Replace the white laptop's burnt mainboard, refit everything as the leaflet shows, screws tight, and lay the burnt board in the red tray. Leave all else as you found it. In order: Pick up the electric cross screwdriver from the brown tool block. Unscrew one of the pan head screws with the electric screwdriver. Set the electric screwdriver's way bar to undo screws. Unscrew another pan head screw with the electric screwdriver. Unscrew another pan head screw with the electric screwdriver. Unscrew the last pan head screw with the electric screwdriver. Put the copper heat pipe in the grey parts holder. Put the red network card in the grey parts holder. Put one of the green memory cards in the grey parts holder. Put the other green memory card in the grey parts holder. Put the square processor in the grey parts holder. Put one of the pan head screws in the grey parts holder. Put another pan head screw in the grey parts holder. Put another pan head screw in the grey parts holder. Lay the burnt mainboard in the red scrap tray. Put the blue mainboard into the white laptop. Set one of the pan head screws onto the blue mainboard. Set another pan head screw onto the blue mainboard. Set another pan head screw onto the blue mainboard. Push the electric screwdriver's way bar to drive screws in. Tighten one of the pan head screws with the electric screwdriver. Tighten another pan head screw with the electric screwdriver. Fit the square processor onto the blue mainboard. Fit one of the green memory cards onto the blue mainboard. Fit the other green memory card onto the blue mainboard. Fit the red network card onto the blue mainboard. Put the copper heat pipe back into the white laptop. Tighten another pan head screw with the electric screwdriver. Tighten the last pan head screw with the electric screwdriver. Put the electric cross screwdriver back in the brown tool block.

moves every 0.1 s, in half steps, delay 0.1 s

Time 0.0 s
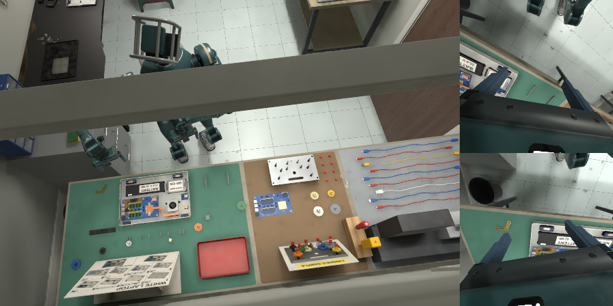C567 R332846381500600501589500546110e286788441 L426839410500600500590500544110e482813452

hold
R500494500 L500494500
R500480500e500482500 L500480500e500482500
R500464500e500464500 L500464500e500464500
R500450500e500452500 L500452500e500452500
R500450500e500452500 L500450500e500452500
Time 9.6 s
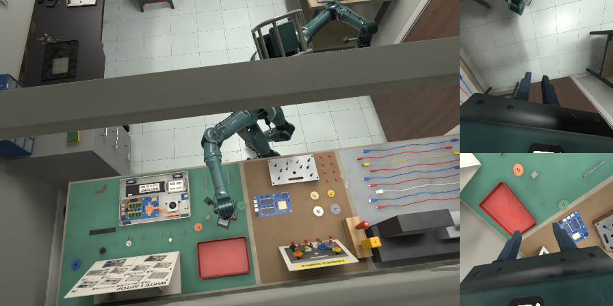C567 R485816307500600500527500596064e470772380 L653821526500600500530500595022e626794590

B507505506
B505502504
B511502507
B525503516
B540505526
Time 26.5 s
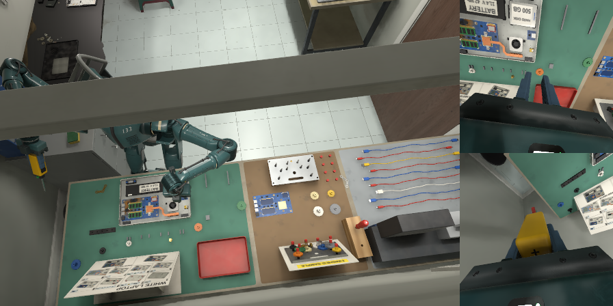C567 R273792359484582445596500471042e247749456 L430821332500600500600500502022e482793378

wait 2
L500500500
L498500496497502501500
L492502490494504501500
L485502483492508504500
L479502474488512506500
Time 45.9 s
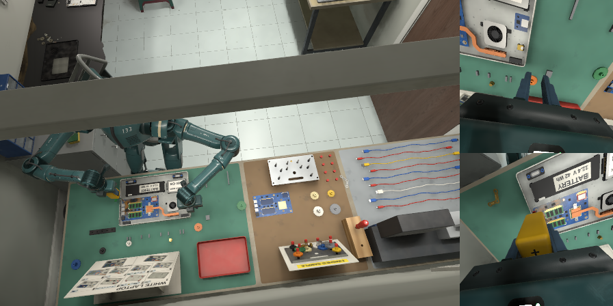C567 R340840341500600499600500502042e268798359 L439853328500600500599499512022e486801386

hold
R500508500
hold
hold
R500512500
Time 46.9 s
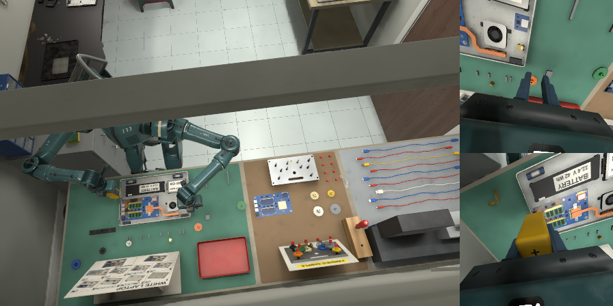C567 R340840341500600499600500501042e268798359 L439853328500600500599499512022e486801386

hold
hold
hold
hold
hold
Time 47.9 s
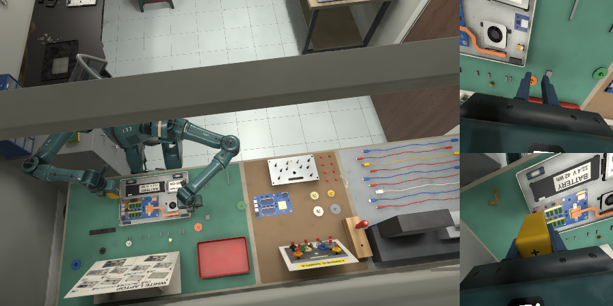C567 R340840341501600499600499502042e268798359 L439853328500600500599499512022e486801386

hold
hold
hold
hold
hold
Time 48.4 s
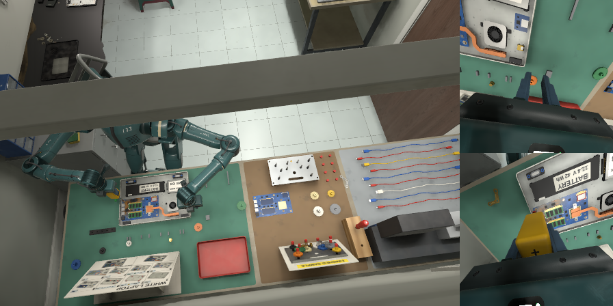C567 R340840341501600499600499502042e268798359 L439853328500600500599499512022e486801386

hold
hold
hold
hold
R500516500
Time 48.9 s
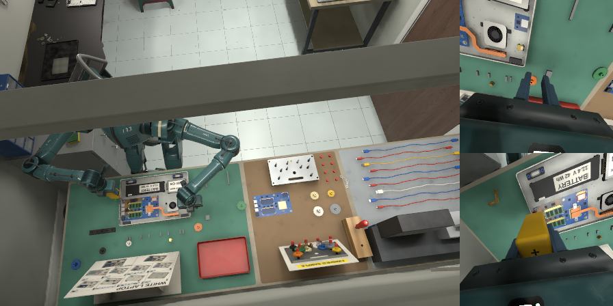C567 R340840341501600499600499502042e268798359 L439853328500600500599499512022e486801386

hold
hold
hold
hold
hold
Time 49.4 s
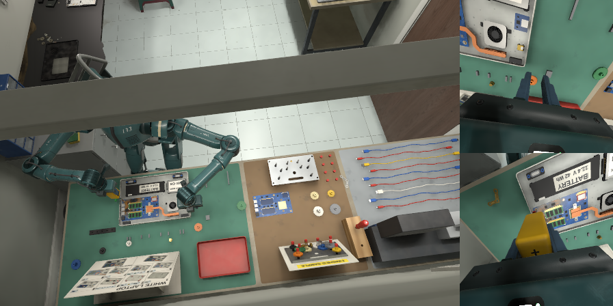C567 R340840341500600499600500502042e268798359 L439853328500600500599499512022e486801386

hold
R498518499
hold
hold
hold
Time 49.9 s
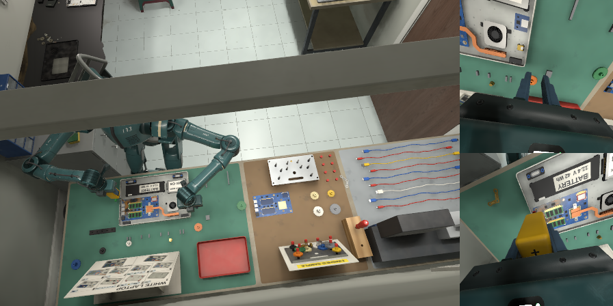C567 R340840341501600499600500502042e268798359 L439853328500600500599499512022e486801386

hold
hold
hold
hold
R500508500
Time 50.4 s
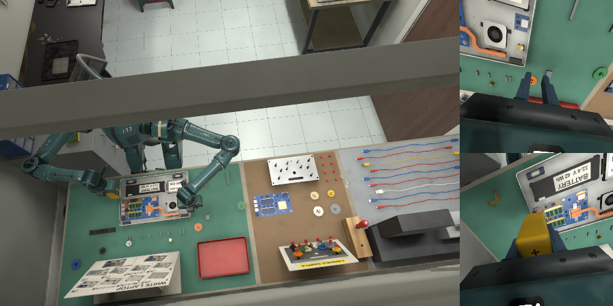C567 R340840341501600499600499502042e268798359 L439853328500600500599499512022e486801386

R500498500
R512478501
R528458505
R562460509
R587480511500500500500
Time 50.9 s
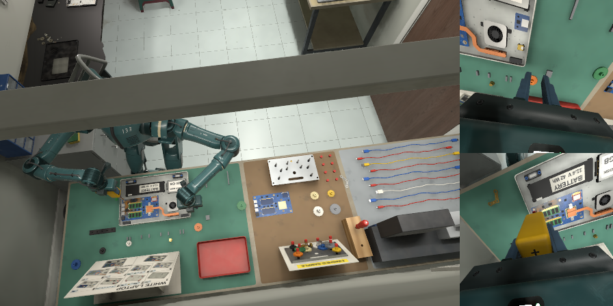C567 R343835342500600499600500502042e270796358 L439853328501600500599499512022e486801386

R600498513
R594506511
R566514509500500500500
R535518505
R513514502
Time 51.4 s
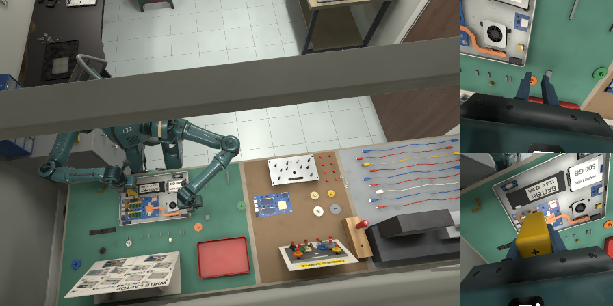C567 R365836345499600500600501502042e291794353 L439853328501600500599499512022e486801386

hold
R500500500
hold
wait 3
R500502500
R500506500
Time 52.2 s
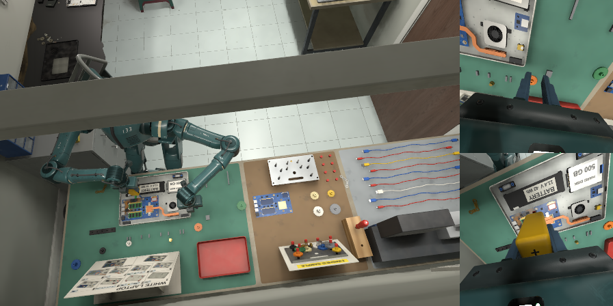C567 R366837345500600500600500502042e292795353 L439853328500600500599499512022e486801386

R500508500
R500508500
hold
hold
hold
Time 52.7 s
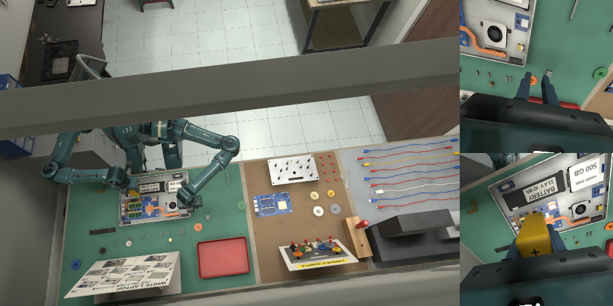C567 R366839345500600499600500502042e292796353 L439853328500600500599499512022e486801386

R500500500
R500504500
R500508500
R500510500
R500510500
hold
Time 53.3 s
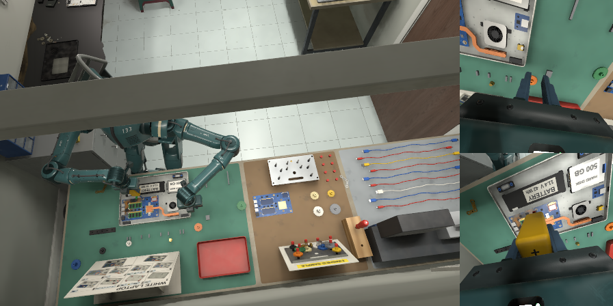C567 R366840345500600500600500502042e292796353 L439853328500600500599499512022e486801386

hold
hold
R498508499
hold
hold
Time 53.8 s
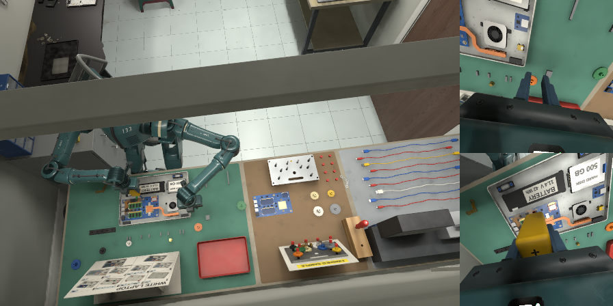C567 R366841345500600500600500502042e292797353 L439853328501600500599499512022e486801386

hold
R500510500
R500514500
hold
hold
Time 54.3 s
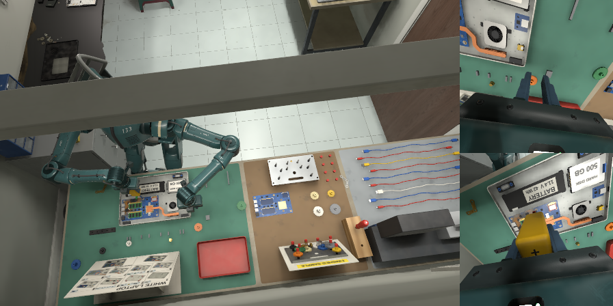C567 R366841345500600499600500502042e292797353 L439853328501600500599499512022e486801386

R498516499
hold
hold
hold
hold
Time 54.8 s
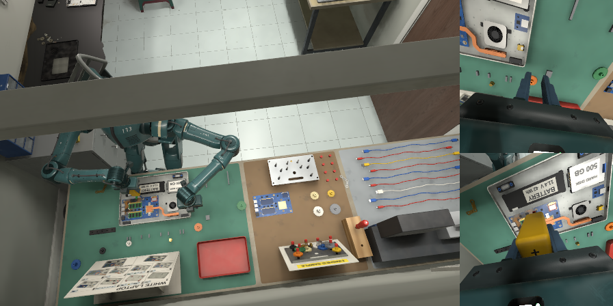C567 R366840345500600499600500502042e292797353 L439853328501600500599499512022e486801386

hold
hold
R499516497
hold
hold
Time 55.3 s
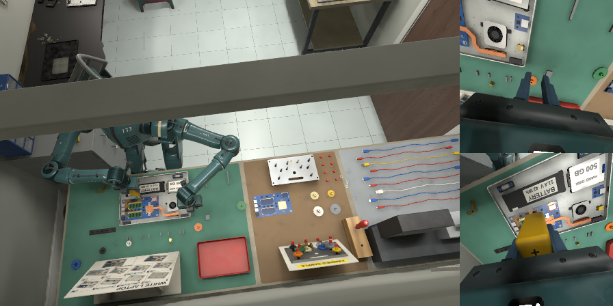C567 R366840345500600500600500502042e292797353 L439853328501600500599499512022e486801386

R500516500
hold
hold
hold
hold
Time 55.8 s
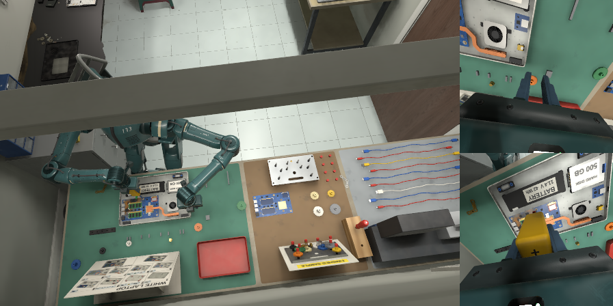C567 R366840345500600499600500502042e292796353 L439853328501600500599499512022e486801386

hold
hold
hold
hold
hold
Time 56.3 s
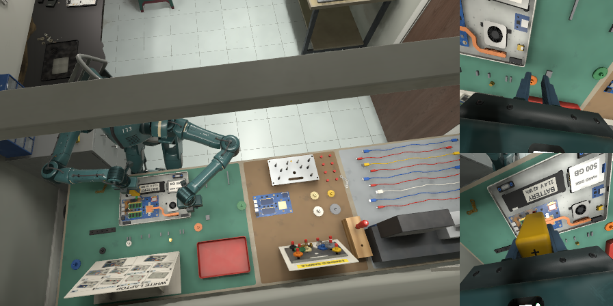C567 R366840345500600499600500502042e292796353 L439853328501600500599499512022e486801386

hold
hold
R498510499
R499500497
R506480495
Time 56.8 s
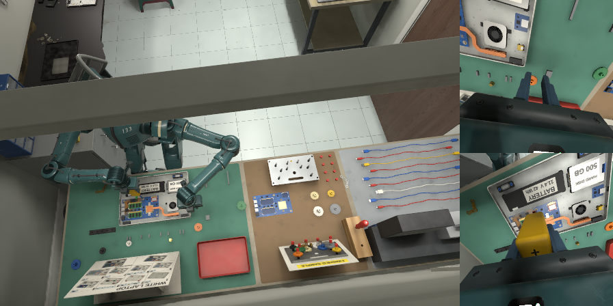C567 R366840345500600499600500502042e292796353 L439853328501600500599499512022e486801386

R515460489
R536460476
R547476467
R541500472
R524512483
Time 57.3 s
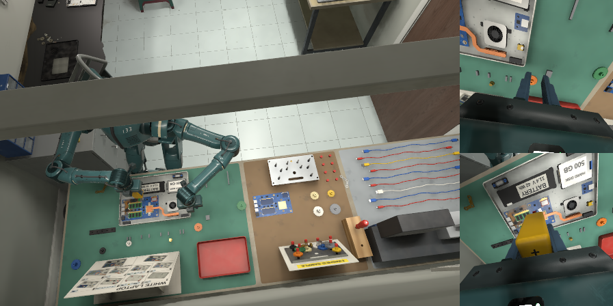C567 R373834339500600500600500502042e300793353 L439853328501600500599499512022e486801386

R509512494
hold
hold
R500498500
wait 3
R500502500
R500506500
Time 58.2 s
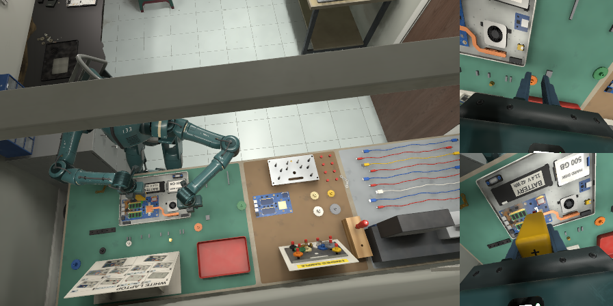C567 R375836338500600500600500502042e303794353 L439853328500600500599499512022e486801386

R502510501
R502508501
R502504501
hold
hold
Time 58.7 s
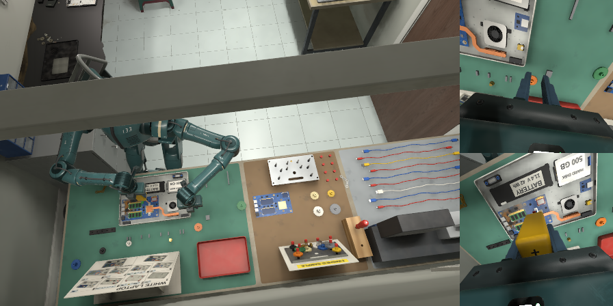C567 R375838338500600500600500502042e303795352 L439853328500600500599499512022e486801386

R500500500
R500502500
R500506500
R499508502
R497510501
hold
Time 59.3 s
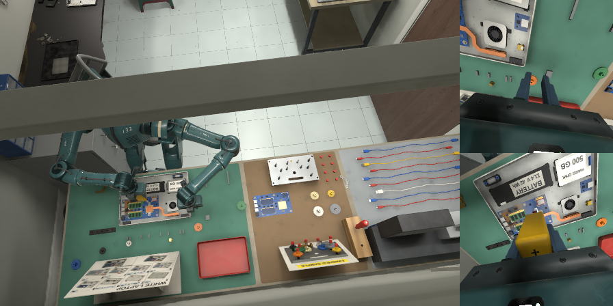C567 R375839338500600500600500502042e303795352 L439853328501600500599499512022e486801386

hold
hold
R500508500
hold
hold
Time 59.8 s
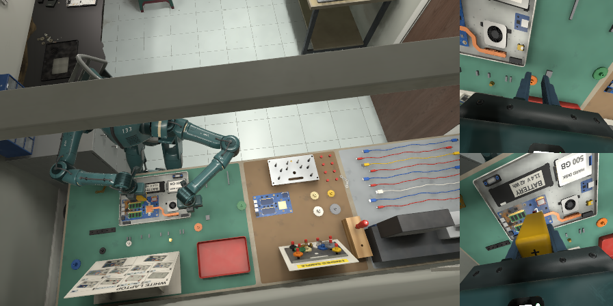C567 R375839338500600500600500502042e302796352 L439853328501600500599499512022e486801386

hold
R501512498
R500514500
R500516500
hold
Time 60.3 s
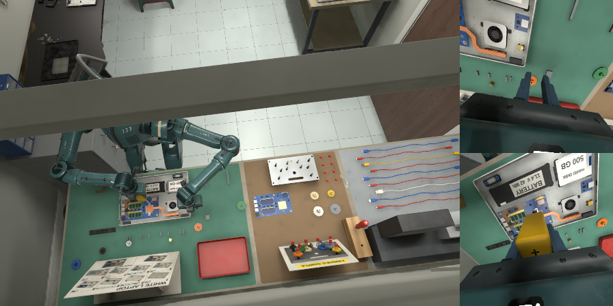C567 R375839338500600500600500502042e303796352 L439853328501600500599499512022e486801386

hold
hold
hold
hold
hold
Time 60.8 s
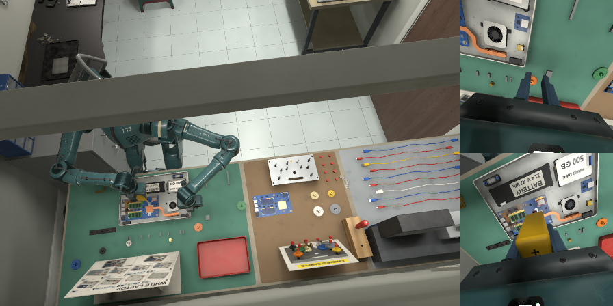C567 R375839338500600499600500502042e303795352 L439853328501600500599499512022e486801386

hold
hold
hold
hold
R499516497
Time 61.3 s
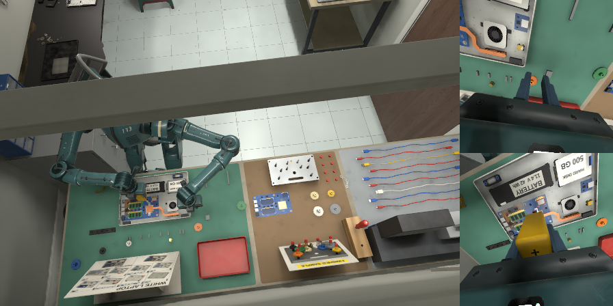C567 R375839338500600499600500502042e303795352 L439853328501600500599499512022e486801386

hold
hold
hold
hold
hold
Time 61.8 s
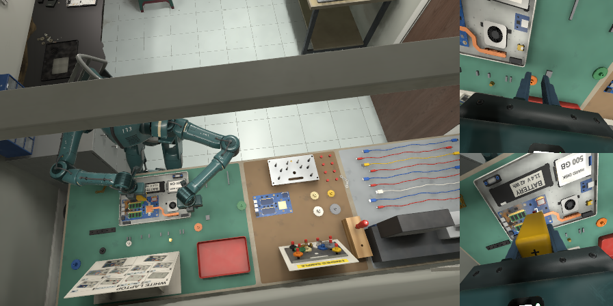C567 R375839338500600500600500502042e303795352 L439853328501600500599499512022e486801386

R500518500
hold
hold
hold
hold
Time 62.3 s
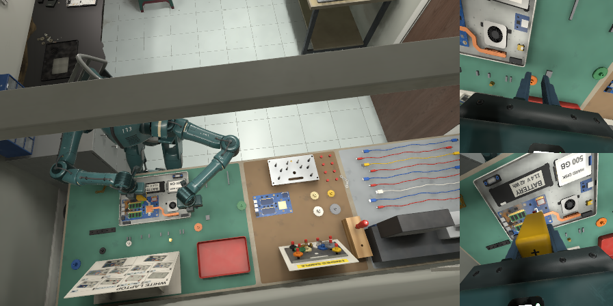C567 R375839338500600499600500502042e303795352 L439853328501600500599499512022e486801386

R498508499
R499498497
R502476487
R505458472
R508462442
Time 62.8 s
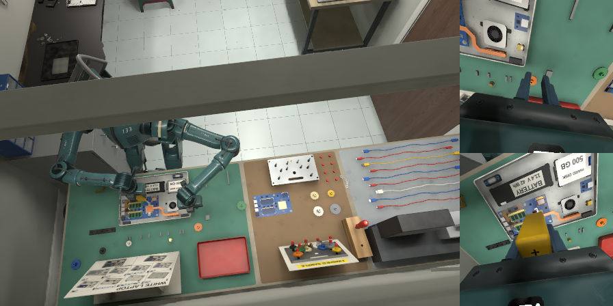C567 R375837337500600501600500502042e303795352 L439854328501600501599499512022e486801386

R509486426
R507508437
R504518462
R502514487
hold
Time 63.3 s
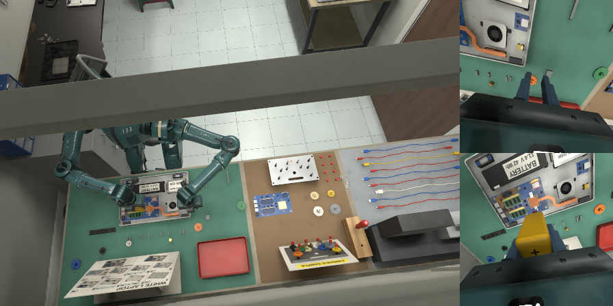C567 R377835324500600500600500502042e309793353 L439853328501600500599499512022e486801386

hold
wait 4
R500502500
R500508500
R499510502
R501510503
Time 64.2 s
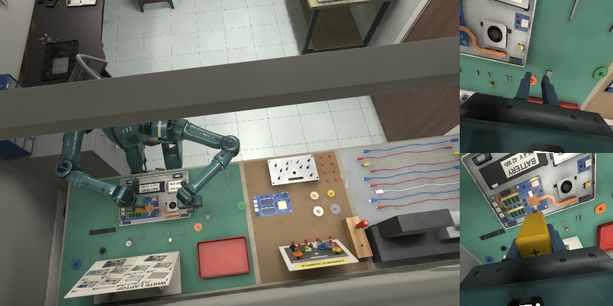C567 R377837323500600500600500502042e309794353 L439853328500600500599499512022e486801386

hold
hold
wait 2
R500502500
R500506500
R500510500
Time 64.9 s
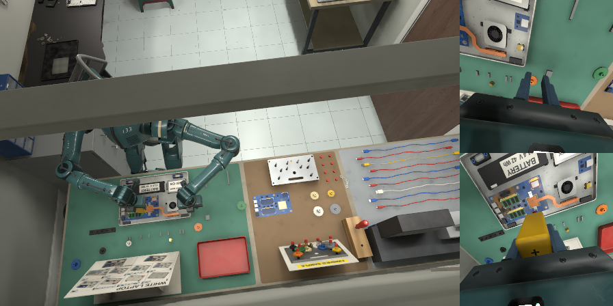C567 R377838324500600500600500502042e309795353 L439853328500600500599499512022e486801386

R500508500
R500508500
hold
hold
R500506500
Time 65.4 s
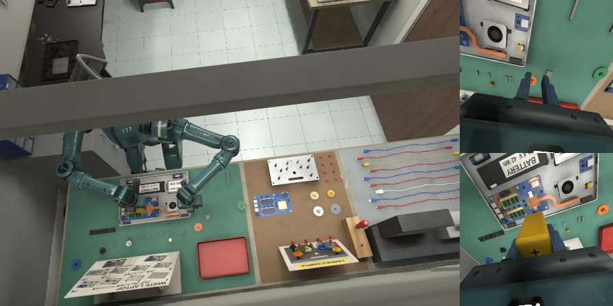C567 R377839324500600500600500502042e309795353 L439853328500600500599499512022e486801386

R500506500
R500508500
hold
hold
hold
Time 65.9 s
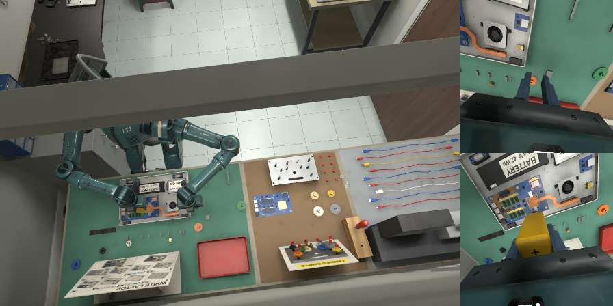C567 R377839324500600500600500502042e309795353 L439853328501600500599499512022e486801386

hold
hold
R500508500
hold
hold
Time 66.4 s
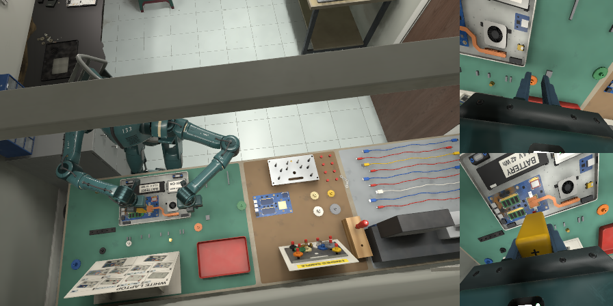C567 R377839324500600500600500502042e309795353 L439853328501600500599499512022e486801386

R500512500
R500514500
R500516500
hold
hold
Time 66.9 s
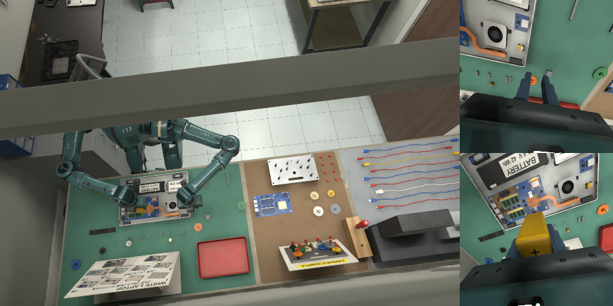C567 R377839324500600499600500502042e309795353 L439853328501600500599499512022e486801386

R501518498
hold
hold
hold
hold
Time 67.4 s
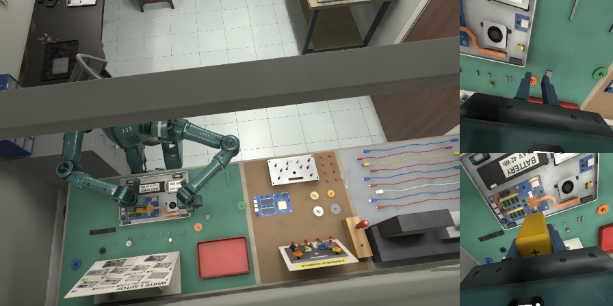C567 R377839324500600500600500502042e309795353 L439853328501600500599499512022e486801386

R500518500
hold
hold
hold
hold
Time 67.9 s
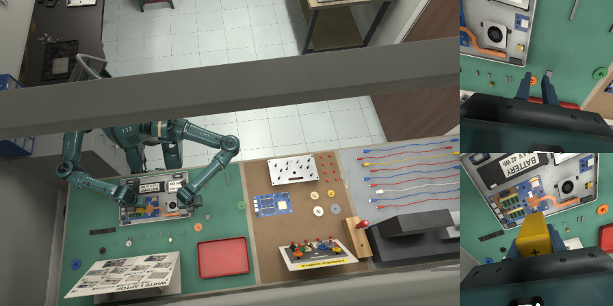C567 R377839324500600499600500502042e309795353 L439853328501600500599499512022e486801386

R499518497
hold
hold
R500518500
hold
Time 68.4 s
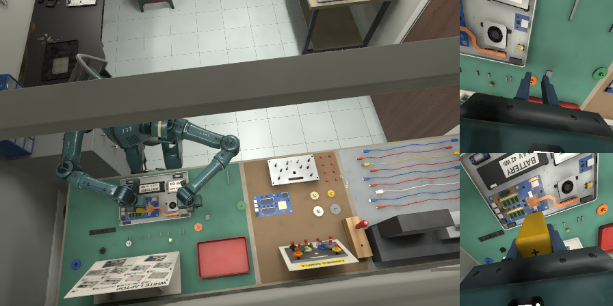C567 R377839324500600500600500502042e309795353 L439853328501600500599499512022e486801386

hold
hold
hold
hold
hold
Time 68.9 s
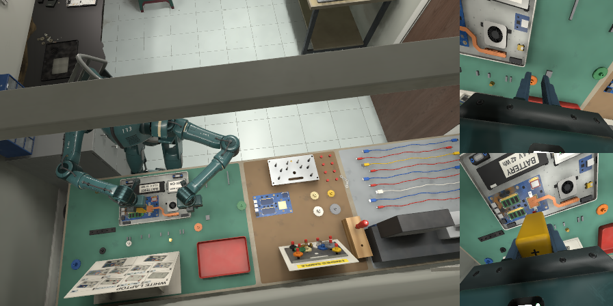C567 R377839324500600499600500502042e309795353 L439853328501600500599499512022e486801386

hold
hold
hold
hold
R500510500
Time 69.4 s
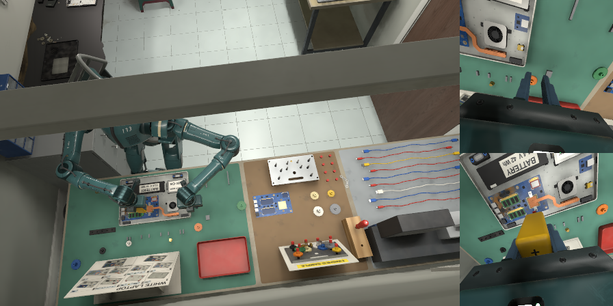C567 R377839324500600499600500502042e309795353 L439853328501600500599499512022e486801386

R501502498
R506484499
R514468500
R536470501
R552490499
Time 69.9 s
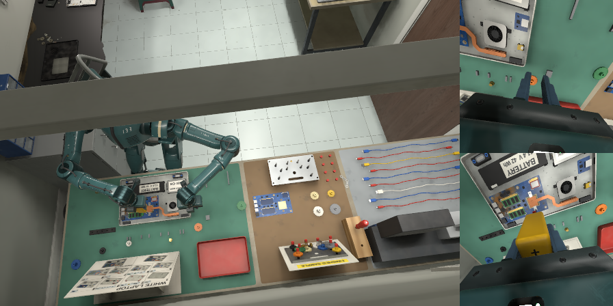C567 R379835324500600500600500502042e313793354 L439853328501600501599499512022e486801386

R544510499
R526518501
R507514500
R503504499
hold
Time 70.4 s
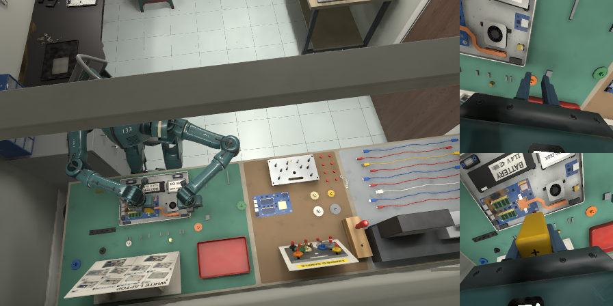C567 R387837324500600500600500502042e320794355 L439853328501600500599499512022e486801386

hold
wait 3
R500502500
R499508502
R499510502
R500508500
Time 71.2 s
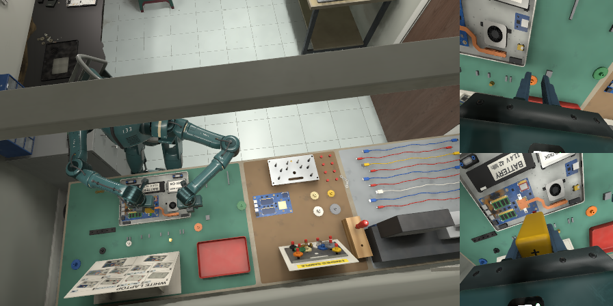C567 R387839324500600500600500502042e320795355 L439853328500600500599499512022e486801386

R500504500
hold
hold
hold
R500500500
R500504500
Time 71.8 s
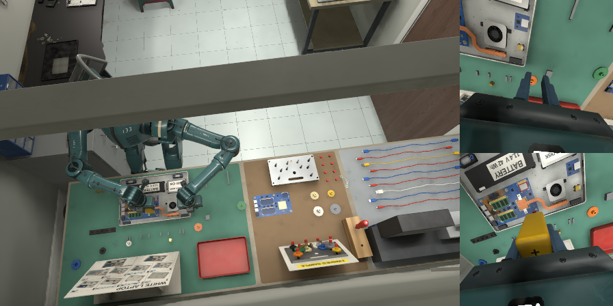C567 R387840323500600500600500502042e320795355 L439853328500600500599499512022e486801386

R500508500
R500508500
R500508500
hold
hold
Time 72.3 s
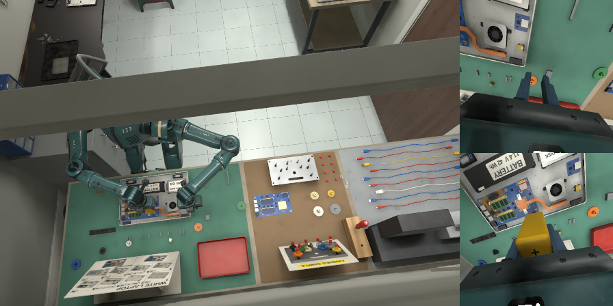C567 R387841323500600500600500502042e320796355 L439853328501600500599499512022e486801386

R500506500
R500508500
hold
hold
R500506500
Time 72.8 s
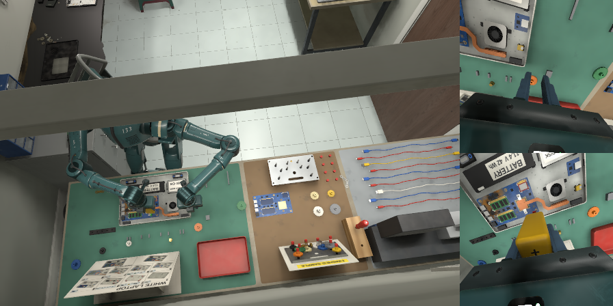C567 R387841323500600500600500502042e320796355 L439853328501600500599499512022e486801386

hold
hold
hold
hold
hold
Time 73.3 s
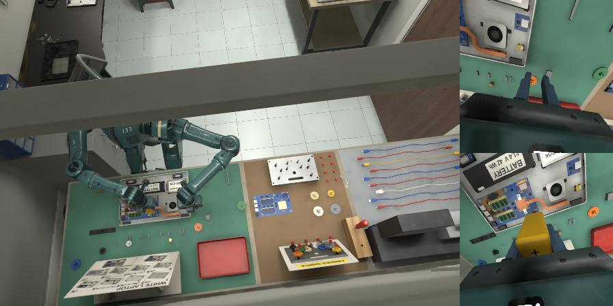C567 R387841324500600500600500502042e320796355 L439853328501600500599499512022e486801386

R500508500
R500510500
R500514500
R500516500
hold
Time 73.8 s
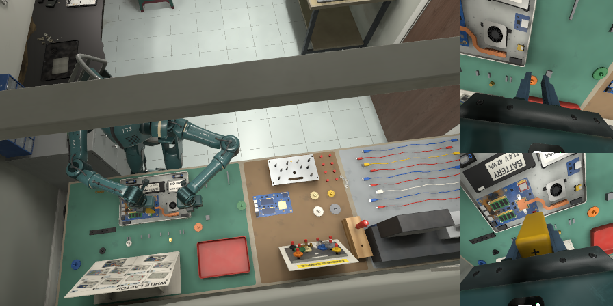C567 R387841324500600500600500502042e320796355 L438853328501600500599499512022e486801386

hold
hold
hold
hold
hold
